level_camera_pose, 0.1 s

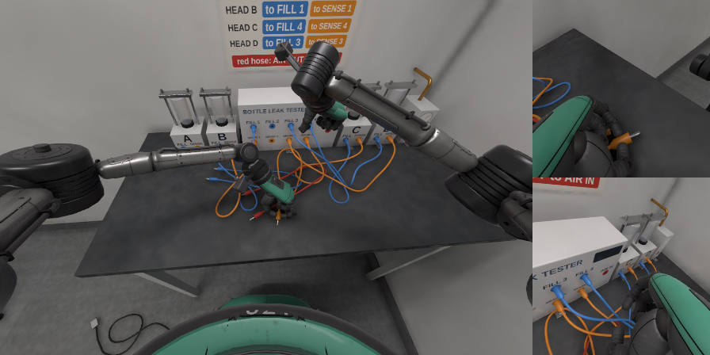R 126 302 419, -14 97 22, 83 -1 56, 14, tips 18 27 106, 17 67 108, 6 44 74, -10 40 66, -22 39 59. L 37 502 254, -4 96 -27, -98 1 18, 2, tips 18 -35 106, 18 -58 107, 6 -45 62, -10 -43 56, -22 -42 51. Base. Head 0 47. Camera 1352, 0 78 63, 100 0 0
R532575355486597522583499556014t500500500i500500500m500500500r500500500l500500500 L509625313496596473402501518002t500500500i500500500m500500500r500500500l500500500 B500500500 E500500

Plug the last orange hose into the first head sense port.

R532576355486597522583499556014t500499500l500501500 L508623314495596473402500518000t503478485i505521485
